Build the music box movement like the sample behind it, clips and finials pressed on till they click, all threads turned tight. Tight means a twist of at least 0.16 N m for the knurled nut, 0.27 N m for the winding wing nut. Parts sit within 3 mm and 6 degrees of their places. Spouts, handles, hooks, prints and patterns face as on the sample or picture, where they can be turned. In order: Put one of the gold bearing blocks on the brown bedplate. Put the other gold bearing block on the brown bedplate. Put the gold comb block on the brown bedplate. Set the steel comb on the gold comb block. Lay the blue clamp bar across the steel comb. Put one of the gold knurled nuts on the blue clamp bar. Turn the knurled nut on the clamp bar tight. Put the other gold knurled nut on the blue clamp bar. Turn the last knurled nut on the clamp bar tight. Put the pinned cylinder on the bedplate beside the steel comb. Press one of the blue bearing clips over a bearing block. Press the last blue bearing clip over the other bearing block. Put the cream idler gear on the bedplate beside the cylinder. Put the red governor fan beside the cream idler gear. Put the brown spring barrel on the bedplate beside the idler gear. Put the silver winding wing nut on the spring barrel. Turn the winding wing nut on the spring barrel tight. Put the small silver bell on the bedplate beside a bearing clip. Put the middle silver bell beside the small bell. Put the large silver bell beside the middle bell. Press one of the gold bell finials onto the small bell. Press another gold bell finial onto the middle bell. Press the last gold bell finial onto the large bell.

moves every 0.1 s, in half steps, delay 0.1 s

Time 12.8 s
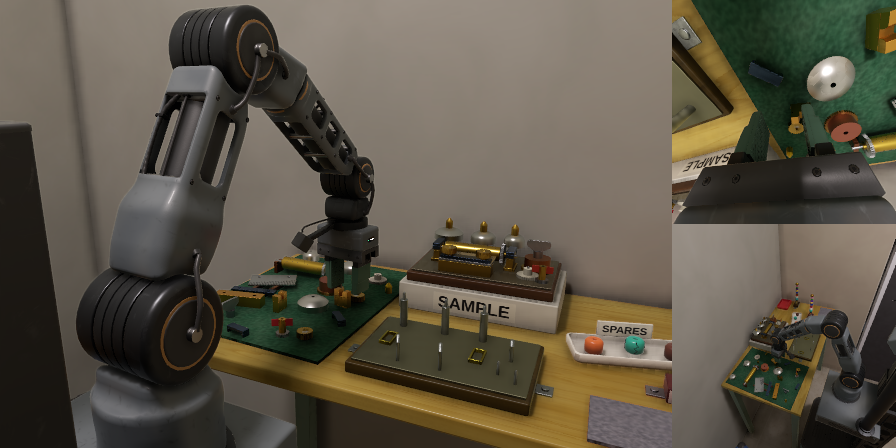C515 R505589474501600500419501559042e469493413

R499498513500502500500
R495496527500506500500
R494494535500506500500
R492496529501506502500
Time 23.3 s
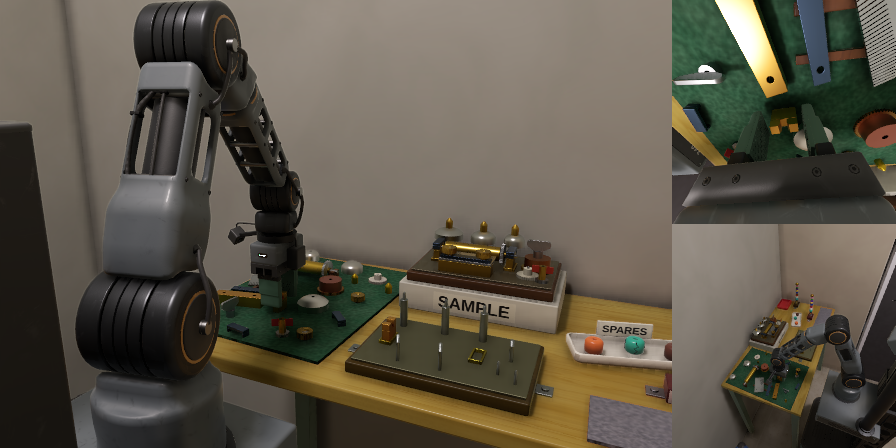C515 R474596476500600500540500591042e458491413

hold
R502500499500500500482
hold
hold
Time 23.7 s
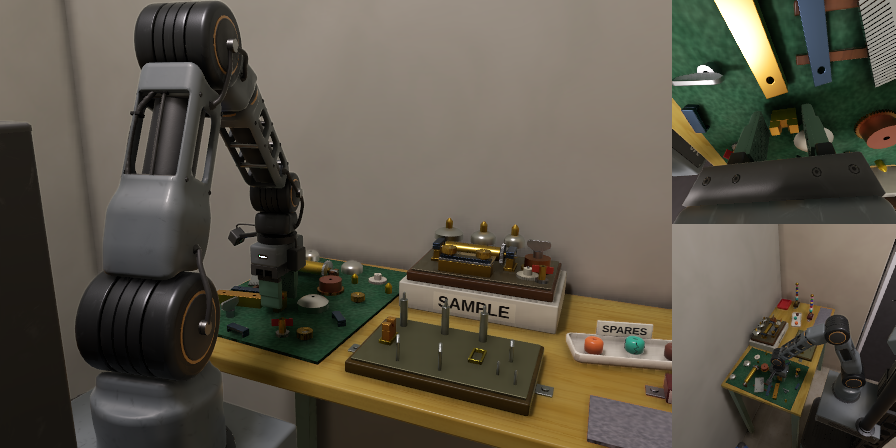C515 R474596476500600500540500591042e458491413

hold
hold
hold
R500498500
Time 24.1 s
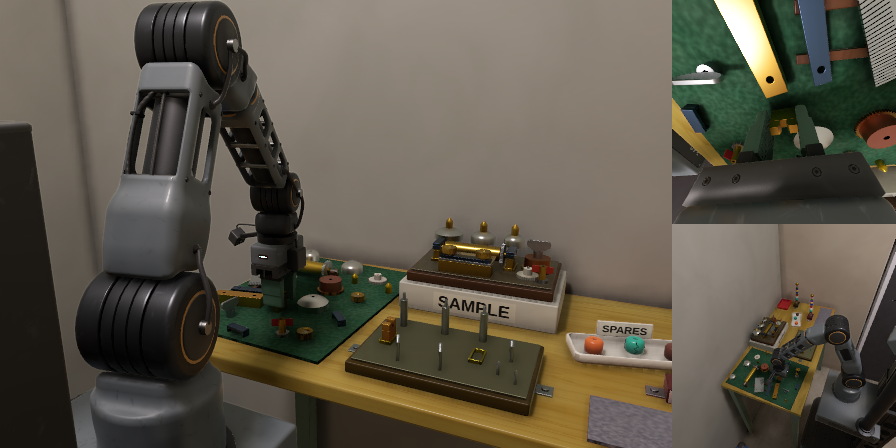C515 R474596476500600500540500591029e458491413

R500488500500500500493
R500474500500500500504
R503450498
R512432493501500497500
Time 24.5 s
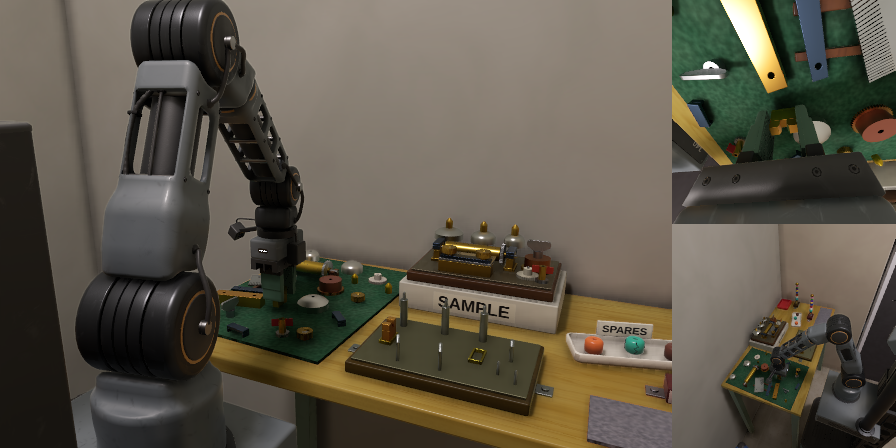C515 R474590476500600500540499591029e458490410

R538432474500500496500
R566448454499502494500
R584472442499502494500
R590492436499500494500
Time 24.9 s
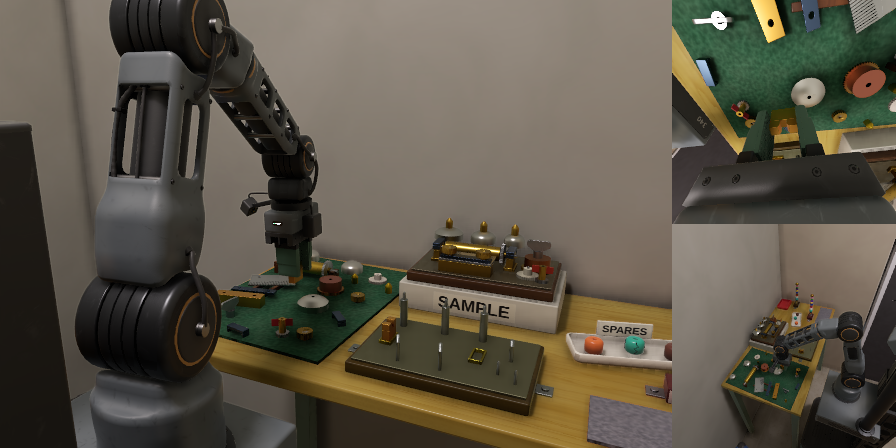C515 R486579467504600500541498591029e458487399

R593500437500500493500
R593502434499500491500
R593500434499500491500
R592502435499500491500
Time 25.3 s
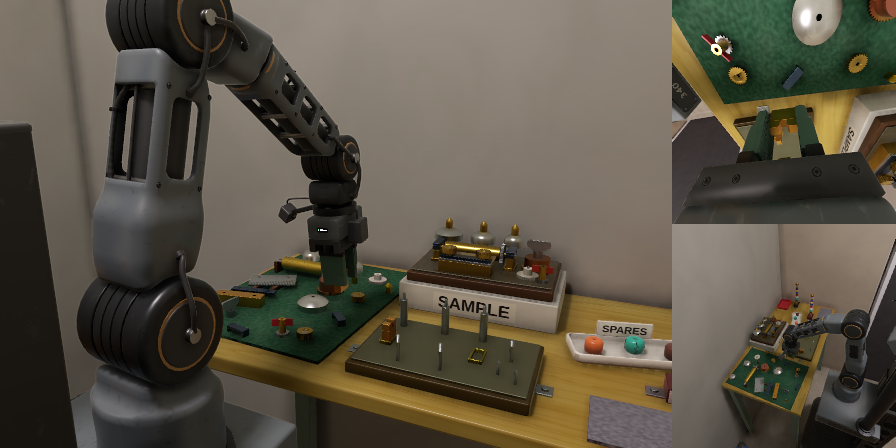C515 R506579454509600500541496591029e459486394

R593502437
R594502436499500494500
R594500436499502491500
R592500435499502491500
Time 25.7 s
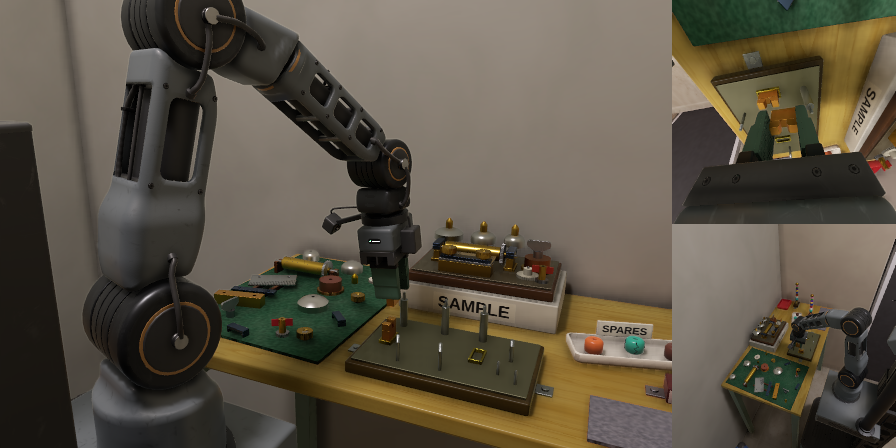C515 R526579440514599500542494591029e464486393

R593502437499500491500
R593510437497500492500
R579526448500500493500
R558540461500500493500
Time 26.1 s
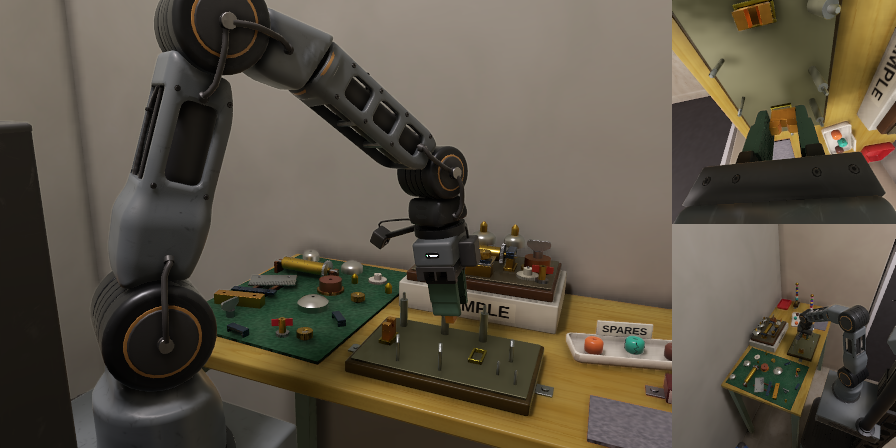C515 R545581427519598500542492591029e472488394

R531540478499500494500
R514530491
R503516498
R500506500
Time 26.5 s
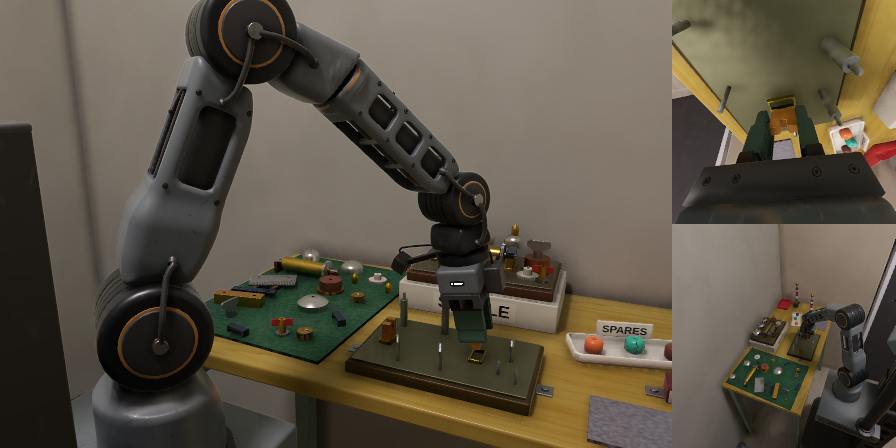C515 R550588424521598499541492591029e477490395

hold
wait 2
R500504500501502497500
R501510502
R500512500
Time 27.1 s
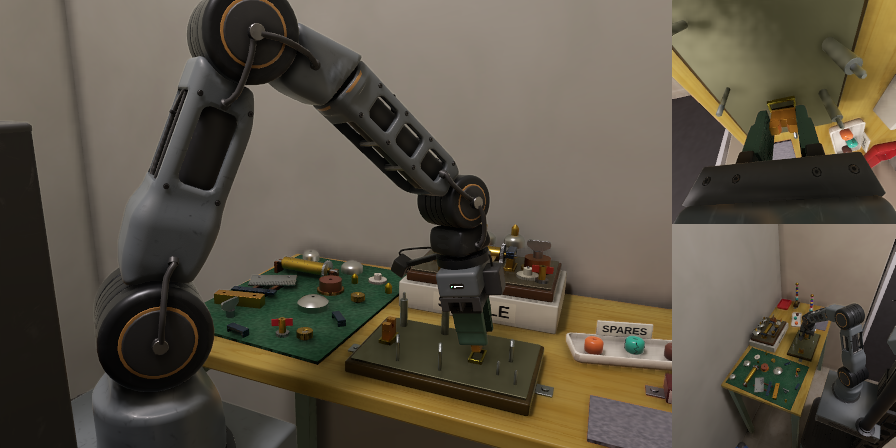C515 R549588424523597499542491590029e477490395

R500510500
R497508499
R494506499
R493502497500500504500
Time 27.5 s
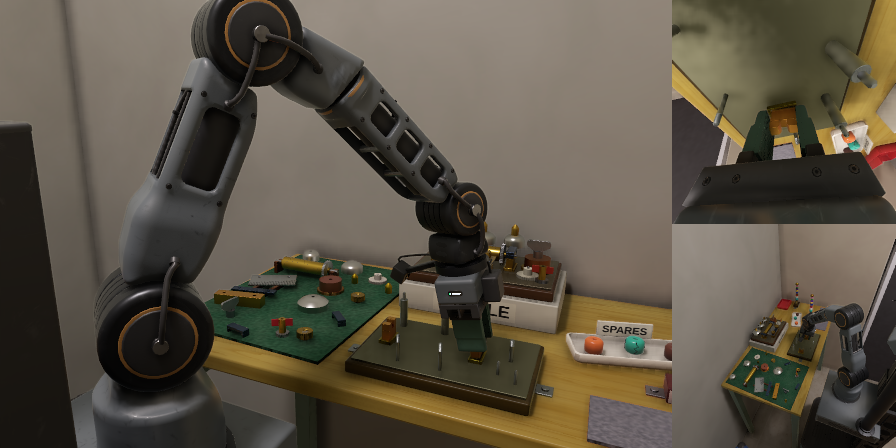C515 R549590424523597499542491590029e477490395

R494502499501500516500
R498504501503500527500
R498506501502500529500
R501506502501500528500
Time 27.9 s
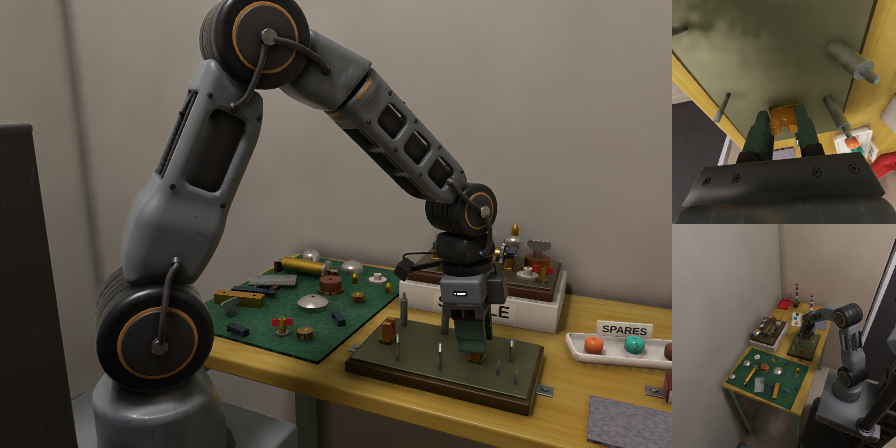C515 R550591424511599500543495590029e482492396

R501508502
R501510502500500507500
R501512502
R501514502
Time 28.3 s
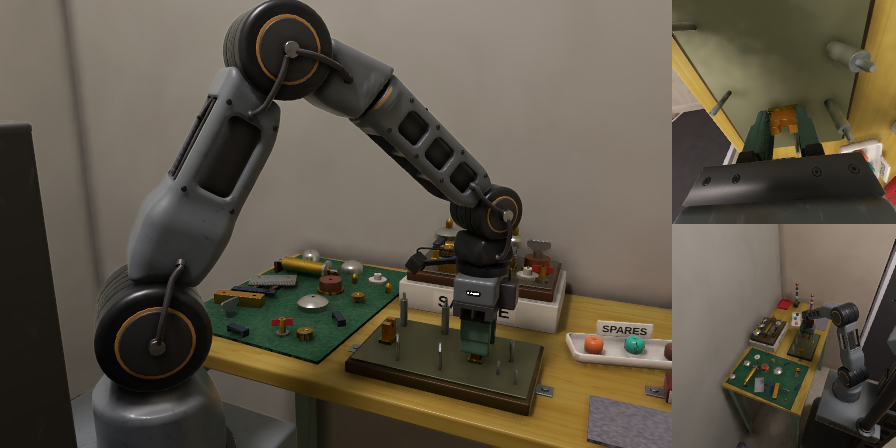C515 R550592424501600500543500590029e486494397

R499516503
R499520503
hold
hold
R498512501500502500510
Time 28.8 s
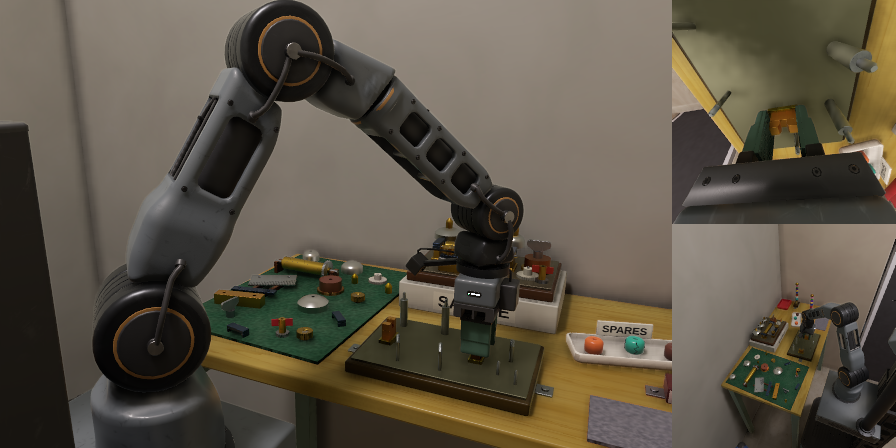C515 R550592424501600500543500590029e486494397

R498504501500502500508
R498502501
hold
hold
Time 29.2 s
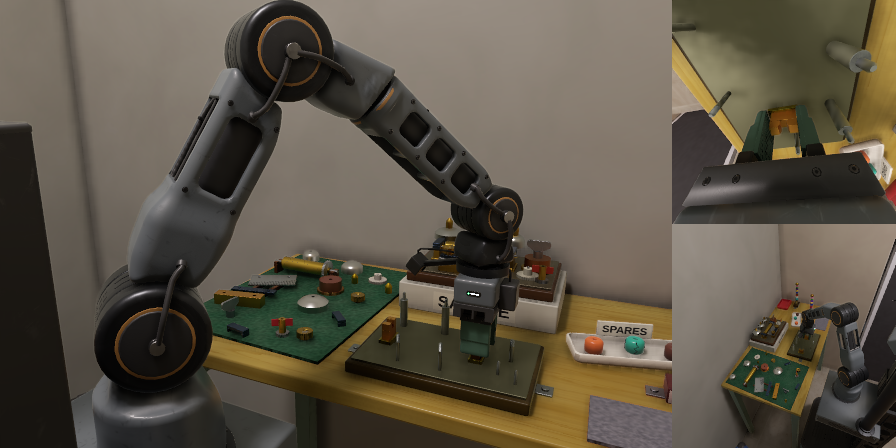C515 R550592424501600500543500590037e485494397

hold
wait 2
R500488500
R498474501
R492454505501498502500
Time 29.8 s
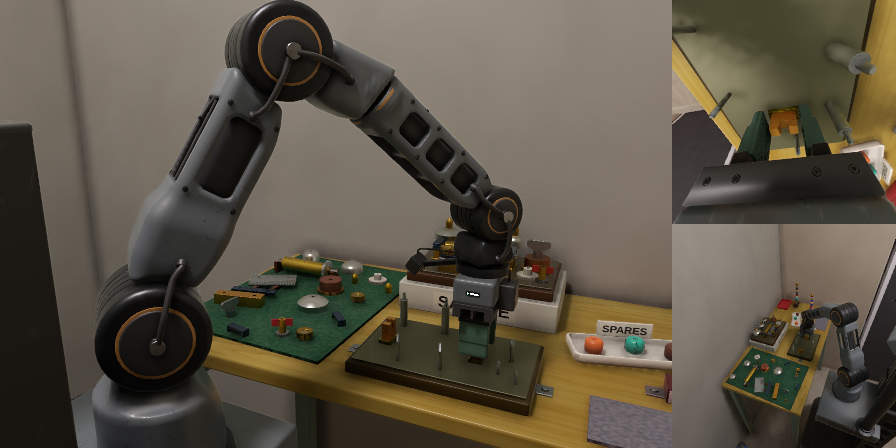C515 R550590424501600500543500590037e484493397

R480440513502498503497
R451446531502496503500
R424466548501496506500
R410484556501496509500
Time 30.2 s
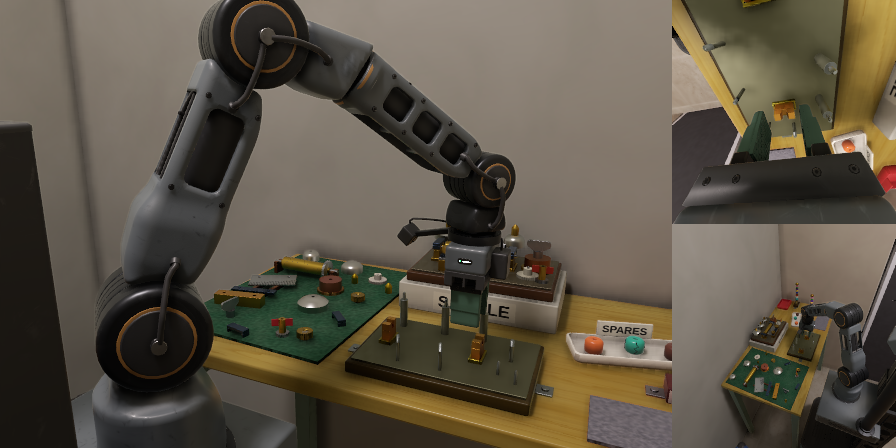C515 R542580429499600501541499591036e475489395

R409496557503496508500
R406500557503496508500
R404500558503494508500
R405502560503494508500
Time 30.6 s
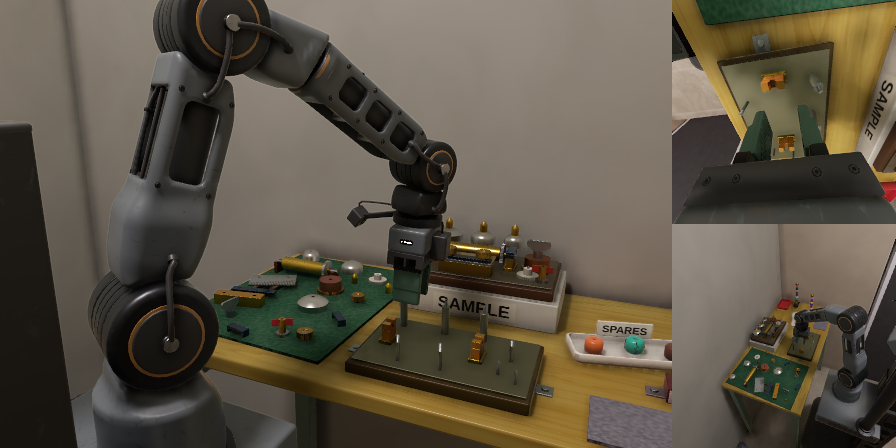C515 R522578441494600502539501592034e466487395

R407502559504496510500
R407500559504496510500
R407500559503496508500
R405502560503496508500
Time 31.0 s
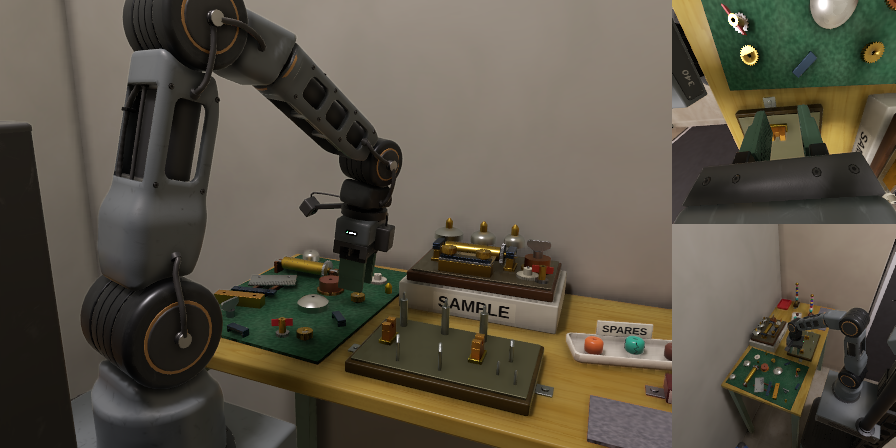C515 R502578453488599504535501594034e461486395

R407502559503496508500
R409502557504496510500
R407500559505496508500
R405500560504496507500
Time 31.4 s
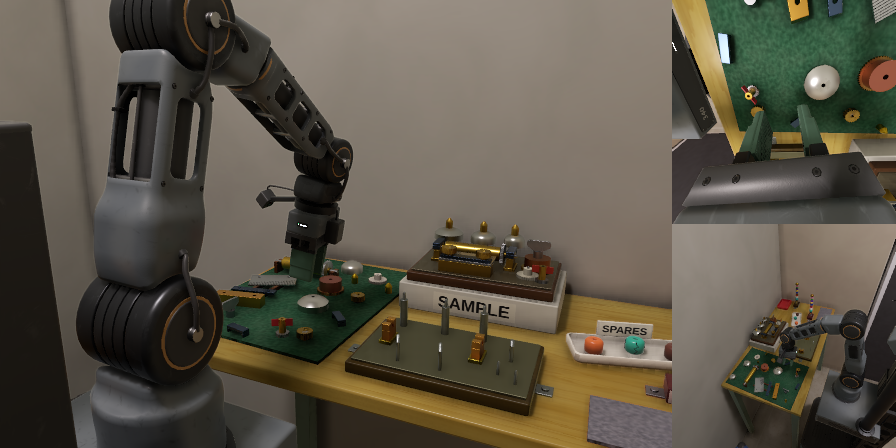C515 R482578466483598505532501595034e458486398

R407502559503496508500
R407510559504496510500
R412520555505496508500
R431538544504496507500
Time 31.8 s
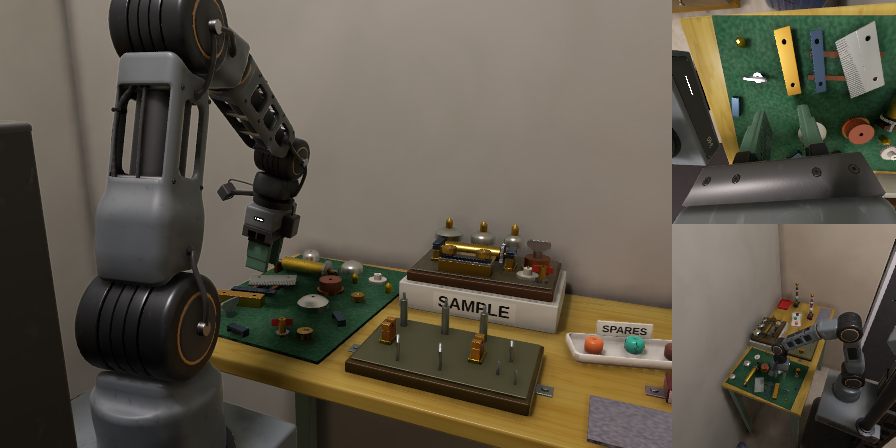C515 R462580478477597507529500596034e456488405

R455554530503496508500
R479550516504496507500
R493534504
R499516498501500502500
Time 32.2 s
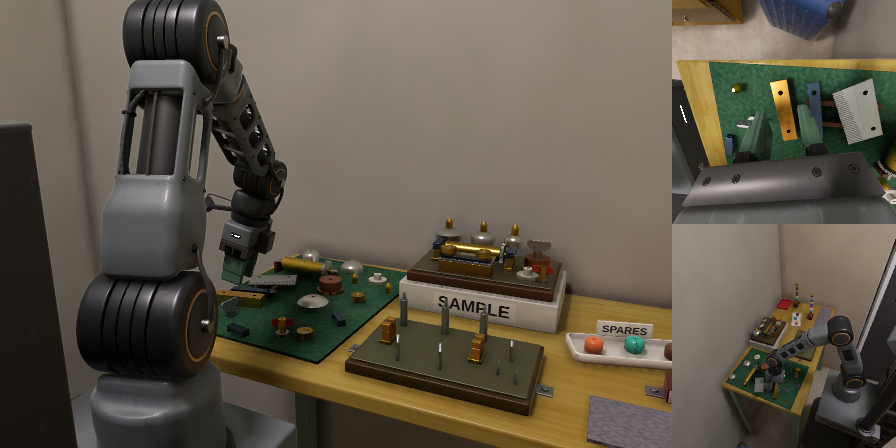C515 R453589483473596508526499597034e456491412

R500506500
hold
hold
R500506500
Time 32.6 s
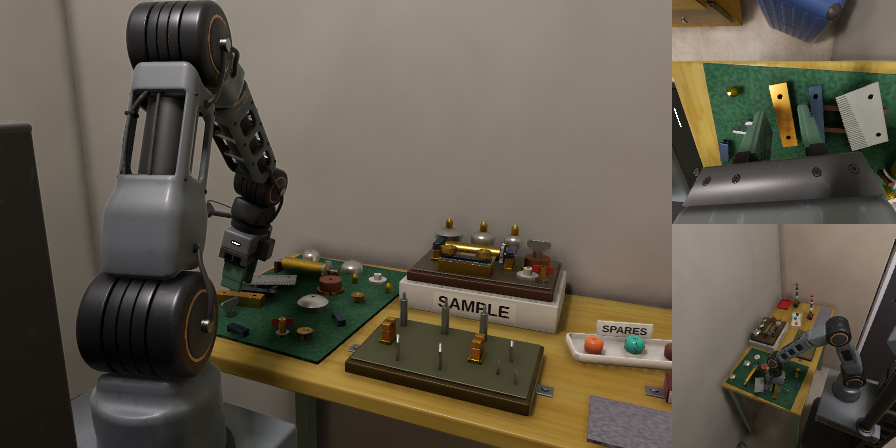C515 R453590483472596508526499597034e456491413

R500514500501498502500
R500526500
R500534500
R499528498
